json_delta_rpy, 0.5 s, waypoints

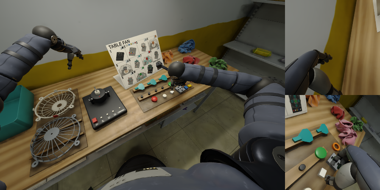R 508 -308 67, 0 0 -100, 59 -81 0, 17, tips 15 24 124, 15 69 125, 6 43 74, -10 40 66, -22 39 60. L 751 288 176, 14 31 -94, -91 41 0, 96, tips 15 12 123, 21 -106 124, 4 -106 125, -13 -107 122, -28 -104 102. Camera 125 -16 512, 62 -13 -77, -21 -98 0

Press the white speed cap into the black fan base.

{"right": {"position": {"x": -0.1, "y": 3.2, "z": -42.6}, "rotation": {"roll": 0.0, "pitch": 0.1, "yaw": 0.5}, "grip": 0.19, "thumb": {"thumb_x": 0.2, "thumb_y": -0.1, "thumb_z": 0.1}, "index": {"index_x": 0.0, "index_y": 1.0, "index_z": 0.0}, "middle": {"middle_x": -0.1, "middle_y": 0.1, "middle_z": 0.3}, "ring": {"ring_x": -0.1, "ring_y": 0.1, "ring_z": -0.6}, "little": {"little_x": 0.3, "little_y": 0.0, "little_z": 0.1}}, "left": {"position": {"x": 0.3, "y": 0.0, "z": -0.2}, "thumb": {"thumb_x": -0.1, "thumb_y": -0.1, "thumb_z": 0.0}, "middle": {"middle_x": 0.0, "middle_y": 0.1, "middle_z": 0.0}, "ring": {"ring_x": 0.0, "ring_y": -0.1, "ring_z": 0.0}}}
